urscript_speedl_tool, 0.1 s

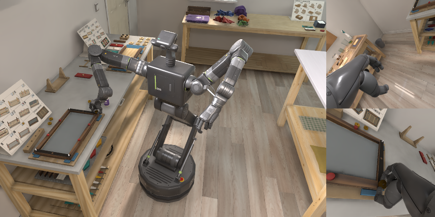R -451 1079 1312, 2 100 -7, -86 5 51, 10, tips 17 30 106, 18 65 108, 7 44 63, -10 38 58, -22 41 52. L 222 848 924, 0 100 0, 75 0 66, 46, tips 15 -16 124, 24 -77 125, 6 -77 125, -10 -40 66, -22 -39 60. Base. Camera 1119, 1 62 79, 100 -1 0

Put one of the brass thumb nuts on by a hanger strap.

speedl(in_tool([0.000, 0.000, 0.000, 0.00, 0.00, 0.00]), a=5) # right
rq_move(239) # right
set_thumb([0.000, 0.000, 0.000]) # right
set_index([0.000, 0.000, 0.000]) # right
set_middle([0.000, 0.000, 0.000]) # right
set_ring([0.000, 0.000, 0.000]) # right
set_little([0.000, 0.000, 0.000]) # right
speedl(in_tool([0.000, 0.000, 0.000, 0.00, 0.00, 0.00]), a=5) # left
rq_move(133) # left
set_thumb([0.000, 0.000, 0.000]) # left
set_index([0.000, 0.000, 0.000]) # left
set_middle([0.000, 0.000, 0.000]) # left
set_ring([0.000, 0.000, 0.000]) # left
set_little([0.000, 0.000, 0.000]) # left
set_base([0.000, 0.000, 0.00])
